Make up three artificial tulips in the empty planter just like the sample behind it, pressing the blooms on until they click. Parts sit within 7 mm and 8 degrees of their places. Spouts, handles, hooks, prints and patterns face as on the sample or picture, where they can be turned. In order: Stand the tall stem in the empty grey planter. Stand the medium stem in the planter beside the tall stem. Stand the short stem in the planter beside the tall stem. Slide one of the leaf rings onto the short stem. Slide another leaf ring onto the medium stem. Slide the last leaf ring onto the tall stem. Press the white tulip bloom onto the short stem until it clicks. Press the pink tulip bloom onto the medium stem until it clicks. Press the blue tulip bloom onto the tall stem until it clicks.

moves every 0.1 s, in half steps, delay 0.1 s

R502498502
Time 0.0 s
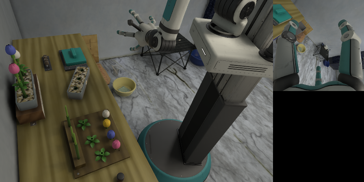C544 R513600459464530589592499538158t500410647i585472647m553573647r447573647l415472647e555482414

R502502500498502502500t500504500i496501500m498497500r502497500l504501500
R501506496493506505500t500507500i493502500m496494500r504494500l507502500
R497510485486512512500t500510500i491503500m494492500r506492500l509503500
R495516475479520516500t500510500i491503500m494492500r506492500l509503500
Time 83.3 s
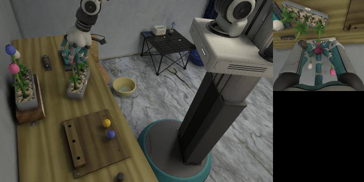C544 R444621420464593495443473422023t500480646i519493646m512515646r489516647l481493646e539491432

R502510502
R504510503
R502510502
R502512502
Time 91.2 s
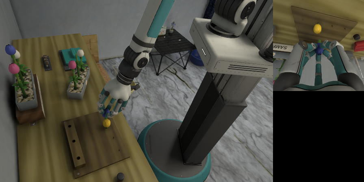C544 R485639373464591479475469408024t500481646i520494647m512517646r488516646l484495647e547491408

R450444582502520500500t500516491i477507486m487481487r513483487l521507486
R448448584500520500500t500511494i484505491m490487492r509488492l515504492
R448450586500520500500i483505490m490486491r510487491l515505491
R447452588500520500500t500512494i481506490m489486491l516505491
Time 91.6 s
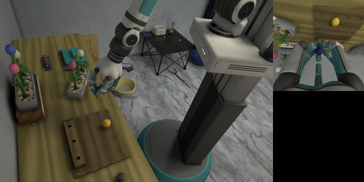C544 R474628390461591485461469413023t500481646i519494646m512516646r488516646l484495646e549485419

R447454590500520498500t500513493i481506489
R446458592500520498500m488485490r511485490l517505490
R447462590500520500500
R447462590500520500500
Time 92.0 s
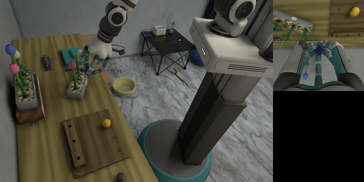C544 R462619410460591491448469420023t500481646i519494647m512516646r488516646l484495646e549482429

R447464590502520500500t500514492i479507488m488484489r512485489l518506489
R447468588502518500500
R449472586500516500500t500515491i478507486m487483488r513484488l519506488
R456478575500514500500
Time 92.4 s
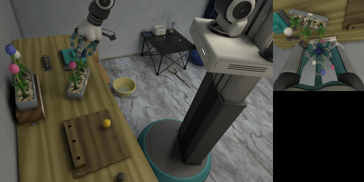C544 R452613426460592496439470427023t500482646i519494647m512516646r488516646l484495646e548482435

R464486561502512500500t500515492i478507487
R479494539502508500500
R490500523500504500500
R496500509500502502500
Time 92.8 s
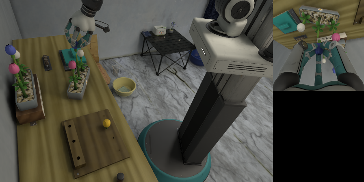C544 R444611438460592499433470432024t500481646i520494647m512517647r488516646l484495646e545485440

R501500504
hold
hold
R504504503498500498500
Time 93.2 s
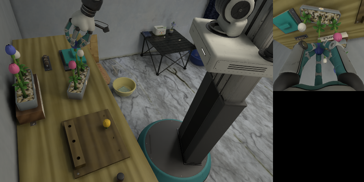C544 R444611439459591500433470432024t500481646i520493647m513517647r488516646l483495647e545485440

R504510503499500494500
R504512503
R502510502
R502510502
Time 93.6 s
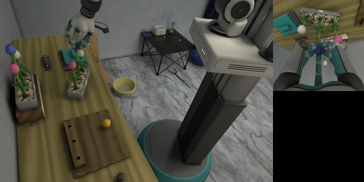C544 R444614439462593499432472432024t500481647i520493647m513517647r489516646l483495647e543486440

R504510503
R504512503
R502512502i477508485m487481487l520506488
R502508502
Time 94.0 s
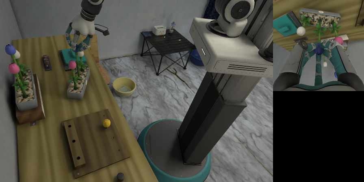C544 R445617439462593499432472432025t500481647i520493647m513517647r489517646l483495647e542488440

hold
hold
hold
R502504500
R502512500
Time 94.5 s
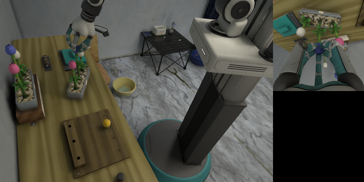C544 R444618439462592499432472432025t500481647i520494647m513518647r488517646l483495647e541488440

R502518500
R504524503t501516491i476508485m487479487r513483488l521506488
R506530503
R508536501i478507486m486479486r513482487l524507485
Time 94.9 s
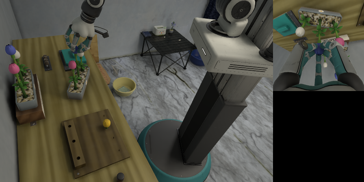C544 R444618439460592499433471432025t500482646i519494646m512518647r488517646l482495647e540489440

R508536501
R508536501
hold
hold
R508516501t500507496i488503494m493488494r507490494l513503494
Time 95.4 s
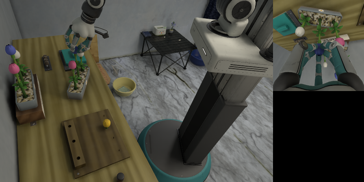C544 R444619439460591499433470432026t500483646i519495646m512520647r487518646l482496646e540489440

R508498501t500499500i499500500m500499500r500499500l501500500
R504496503i501500500m500501500r500501500l499500500
Rr499501500
Rt500500499i500500499l499500500
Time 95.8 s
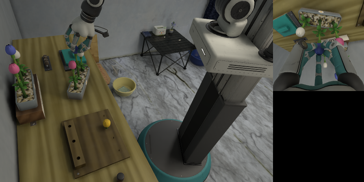C544 R444618439462592499433471432029t500481646i521495647m513521647r487520647l481496647e541488440

Rt500499500m500500499r499501500
Rt500495500i504498500m503503500r497504500l495498500
Rt500490500i507497500m506506499r494507499l489496499
Rt500488500i510496500m508508499r493509500l486494499
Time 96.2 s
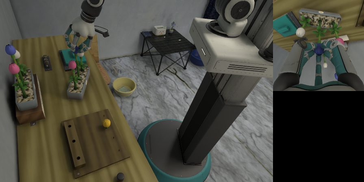C544 R444618439462593499432472432037t500476646i524493646m515523647r484523646l476494647e541488440

Rt500487501i512495500m508508500r493509500l488494500
R504486501t500488501i512495501m507509501r493509501l489495501
R504472501t500488500i512495500m507509500r493509500l490496500
R524466502498502502500t500489500i512496500m507509500r493510500l490496500
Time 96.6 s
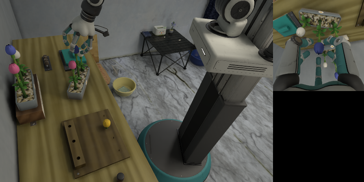C544 R445616439462592499432472432062t500462647i536489647m523532647r477532647l464488647e542488440

R554470504498504502500t500489500i512496500m507509500r493510500l489496500
R583478503498506502500t500490500i510497500m506508500r494508500l490497500
R602488500497508504500i506498500m503505500r497505500
R609496502495510503500m501502500r499501500
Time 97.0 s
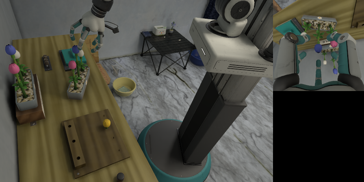C544 R458611439460592499431470435088t500449647i549484647m530542647r469543647l452484646e551480440

R607500504495508503500
R591504503498506502500
R571504503498506502500
R546502502
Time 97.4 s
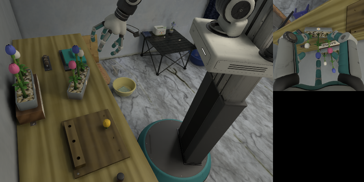C544 R480611439458591499427466440090t500447646i550484647m531543647r469543647l450484646e565471440

R526500503
R512500502
hold
hold
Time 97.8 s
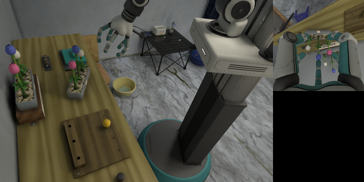C544 R484612439458591499427466441090t500447646i550484647m531543647r469543647l450484646e567470440

hold
hold
hold
hold
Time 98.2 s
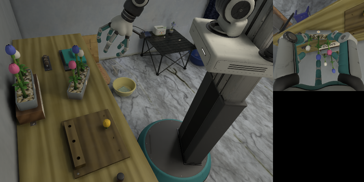C544 R484612439458591499427466441090t500447646i550484647m531543647r469543647l450484646e567470440

hold
hold
hold
hold
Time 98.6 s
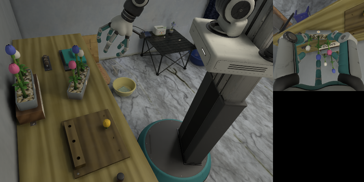C544 R484612439458591499427466441090t500447646i550484647m531543647r469543647l450484646e567470440

done
